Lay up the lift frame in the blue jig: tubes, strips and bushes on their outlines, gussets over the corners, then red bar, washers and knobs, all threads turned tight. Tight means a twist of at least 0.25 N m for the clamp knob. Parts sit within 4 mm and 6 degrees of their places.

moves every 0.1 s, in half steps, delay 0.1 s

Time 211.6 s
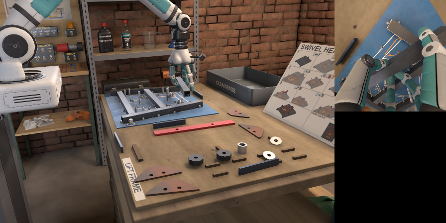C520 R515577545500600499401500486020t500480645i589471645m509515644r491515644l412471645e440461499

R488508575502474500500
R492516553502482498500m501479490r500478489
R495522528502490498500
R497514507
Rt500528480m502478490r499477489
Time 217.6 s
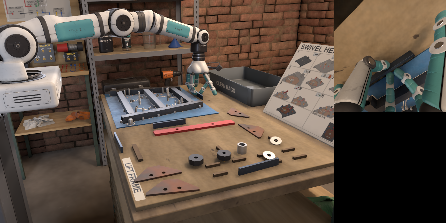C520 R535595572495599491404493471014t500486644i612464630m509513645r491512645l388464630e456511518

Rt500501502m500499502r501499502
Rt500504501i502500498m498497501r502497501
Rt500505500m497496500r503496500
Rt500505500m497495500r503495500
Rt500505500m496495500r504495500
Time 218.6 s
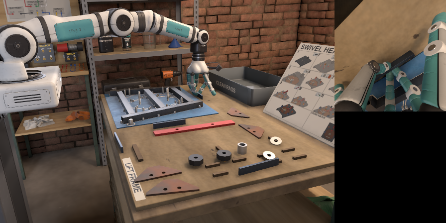C520 R534595572495599491404493471003t500491646i609465633m506507648r494507647l389464631e456511518

R499494496t500529477i495502504m484478478r517478479l506502505
R499480496t500528479i494502505m484479480l506502505
R496464497i494502505l506502505
R488444498500504498500i494502504r516477480l506502505
R478430496500508498500i497501502r516477479
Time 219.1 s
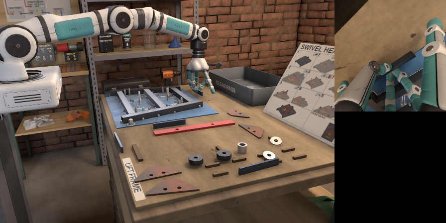C520 R534588572496600491404493473002t500492646i600467640m506507647r495507647l398467638e455505518

R461430493502512498500
R443442489502518500500i497501502
R427452488500526498500
R415464486500530498500
R405474486500532498500
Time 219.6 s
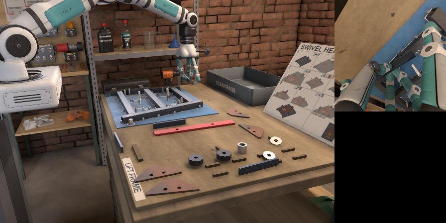C520 R520575570496600493401496489002t500492646i597469642m506507647r495507647l400468640e447482515

R401484485502536498500
R399490483502536498500
R397496482500536500500
R399500485500536500500
R401504485502536498500
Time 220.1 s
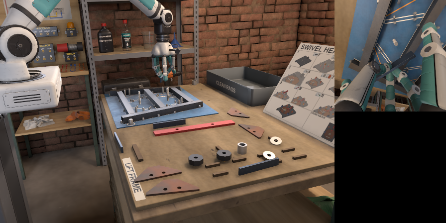C520 R490573566497600496404498527002t500492646i596469642m506507647r495507647l400468640e428457508

R403508486502534498500
R407514486502532500500m484479481r516476478
R417526486502530500500
R427538488500526500500
R451544491500518500500
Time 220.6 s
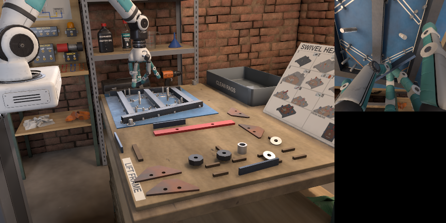C520 R467578563497600499415499552002t500492646i596469642m506508647r495507647l400468640e418450505

R478546496
R494530497
Rt501527478m485480482
hold
hold
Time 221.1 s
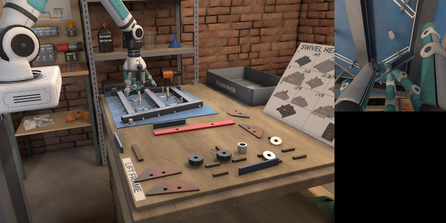C520 R463586562497600499418499557002t500492646i596469642m506508647r495507647l400468640e418451507

R498498498i506498495l494498495
hold
Ri506498495
Ri509497493l495498495
Ri510497492l494498494
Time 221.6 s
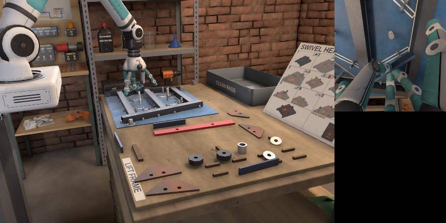C520 R463586562497600499418498557002t500492646i603467637m506508647r495507647l395466635e418451507

Ri509497492l494498494
hold
hold
hold
R501506496504500503500
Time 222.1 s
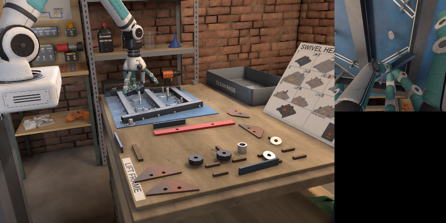C520 R463586562497600499418498557002t500492646i611464629m506508647r495507647l389464630e418451507

R501512494505500505500
R501514496503502505500
R500512498500504502500
R498508498498506502500
R498506498498506502500
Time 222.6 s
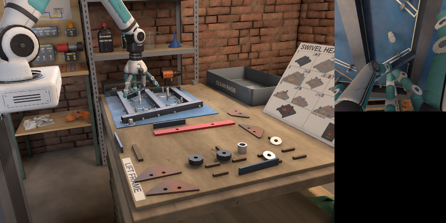C520 R463590562494600500419495558002t500492646i611464629m506508647r495507647l389464629e421453508

R500506498498506502500
R500508498498506502500
R498514498
R498518498
R498510498
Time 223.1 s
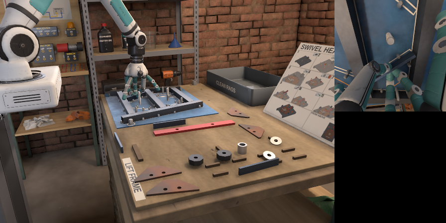C520 R463594562492600498422495562002t500492646i611464629m506508647r495507647l389464629e423456511

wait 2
R498498498t500521484m488484487r513481484
Rt500508495m497494496r504493495
Rt500499500m501500500r499500500
R498496498m502501500r498500500
R498480498r498500500
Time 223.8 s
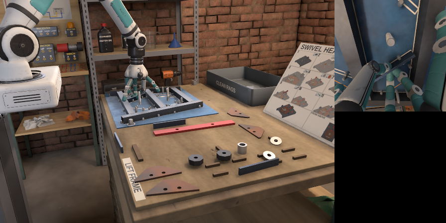C520 R463594562493600499422495562004t500491646i611464629m507509648r494508647l389464629e423456511

R498460498t500500499m501500499r499500499
R500442498t500498499m501502499r499502499
R498436498t500493500m503506500r497506500
R498444498t500493501m503506500r496506500l499500500
R498456498i500500501m502504500r497504500l500500501
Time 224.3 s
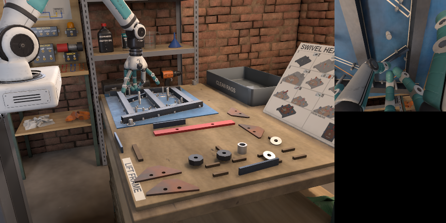C520 R463582562493600499422495562013t500486646i611464629m510512647r491512646l389464629e418450505

R500476498t500497501r499502500l500500501
R500492498i500500501l499500500
Ri501500500
hold
R497496493500502500500
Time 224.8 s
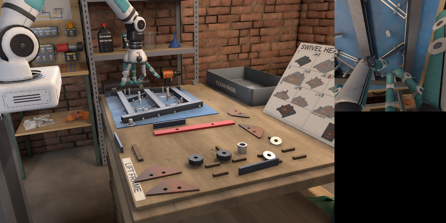C520 R463578562493600499422495562020t500482647i613463629m511515647r489514646l388464630e417449504

R498488477498512500500
R498482457498522500500
R497484432498534498500
R498488414496544497500
R498492404494550497500
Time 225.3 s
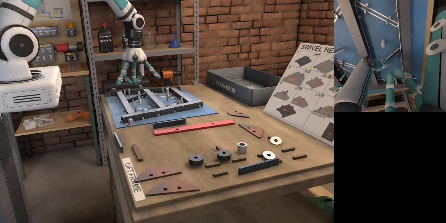C520 R463575551493600499436497577020t500482647i612464630m511515647r489514646l388464630e413444495

R497494400494552497500
R497496396495552495500
R498498394495554495500
R496498393494554497500
R496498393495554495500
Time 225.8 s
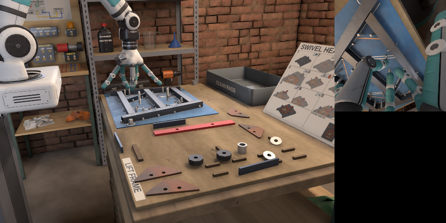C520 R463574523496600497482502598020t500482647i612464630m511515647r489514646l388464630e406438482

R498498394495556495500
R498498392497556495500
R498498392497554495500
R498498394495554495500
R498498394495556495500
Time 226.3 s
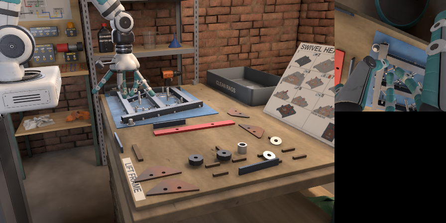C520 R462574496498600497530504595020t500482647i612464630m511515647r489514646l388464630e400436473

R498500394497556495500
R498502394497554493500
R499504396497552493500
R501510400497550495500
R500518406497548495500
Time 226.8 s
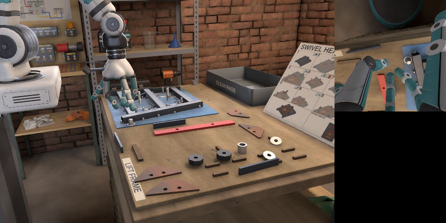C520 R462574467501600495574503567020t500482647i612464631m511515647r489514646l388464630e395435467

R500532416497542495500
R499544431499536496500
R500548455498524498500
R502542478498510500500
R501524492498502500500
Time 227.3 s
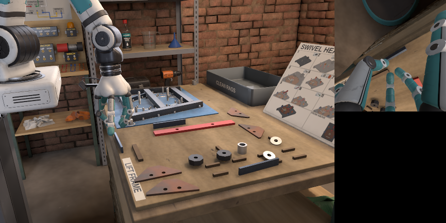C520 R462585447502600494594500535020t500482647i612464631m511515647r489514646l388464630e408437462

hold
R498500500
hold
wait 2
R500500500
hold
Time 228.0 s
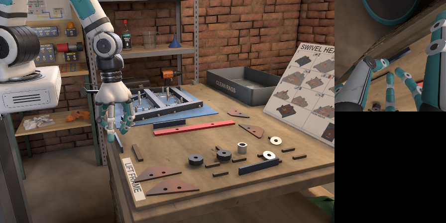C520 R462587446502600493594500535020t500482647i612464631m511515647r489514646l388464630e409438462

R500500500
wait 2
R500516498
R501534496
R501534496
R500526498
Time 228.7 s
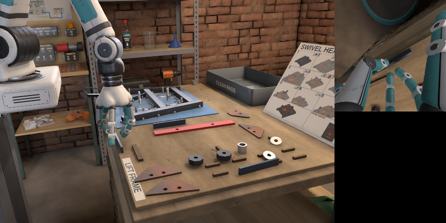C520 R462591446502600493594500535020t500482647i612464631m511515647r489514646l388464630e414439461

R498514500500500498500
R498504500
hold
hold
Rt500504500m498497500r502498500
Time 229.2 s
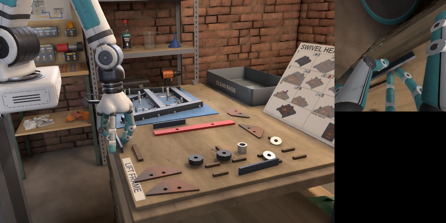C520 R462595446503600493594500535020t500482647i612464631m511515647r489514646l388464630e418441460

Rt500505500m497496500r503496500
Rt500506500m497496500
Rt500506500m496495500r503496500
Rt500505500m496495500r503496500
Rt500506500m496495500r503496500
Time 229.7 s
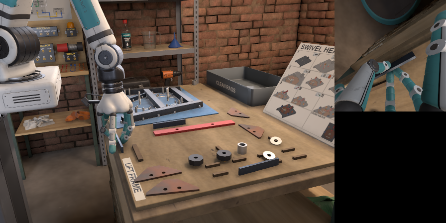C520 R462595446503600493594500535007t500489647i612464631m507510648r493510647l388464630e418441460

Rt500501500m496495501r503495500
Rt500507496m496494496r504495497l499500499
Rt500518488i499500501m489486488r510487490l502500501
Rt500528478i496501504m484479479r515481481l505501504
R498492500t500530476i493502506m483477478r516479480l506502505
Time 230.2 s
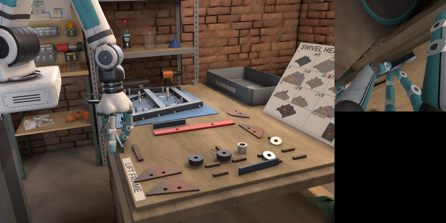C520 R462595446503600493594500535002t500491647i610464632m506507647r494508647l392465634e418441460

R498478500i493502506r516479480l505502504
R499462504500504500500t500528478i494502505l503501503
R500444510500510500500i495502504l502501501
R503438527502522498500i496501503m483477478l501500500
R507444550502538498500i497501502r515478481l502501501
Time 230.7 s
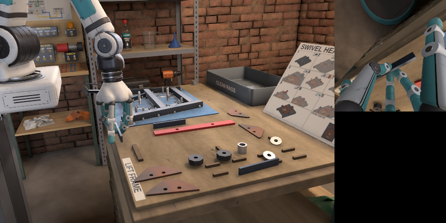C520 R463585448503600493596499529002t500492646i602467638m505507647r494508646l400468640e409438462

R510460567502552498500l505502503
R510476575504560499500l506502504
R511488580504564499500i498500501r515479481l506502503
R513496580504566499500i497501502l504501502
R513500582504566499500
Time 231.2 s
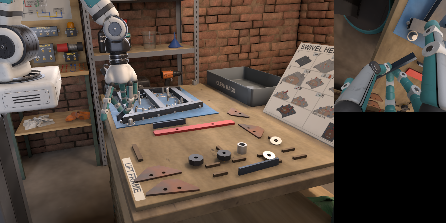C520 R466577470501600495595498470002t500492646i598468641m505507647r494508646l407470644e401436468

R513500584504566499500i497501502m483476478l503501501
R513500584504568499500
R511500583504568499500
R511500583504566499500
R513500584504566499500
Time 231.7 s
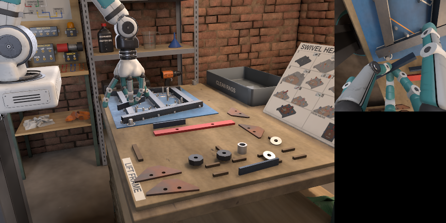C520 R469578493499600497559498419002t500492646i596469643m505507647r494508646l410471645e407437474

R513500582504568499500
R511500581502568500500
R511500580502566500500
R512504578502564500500
R510510575504560501500
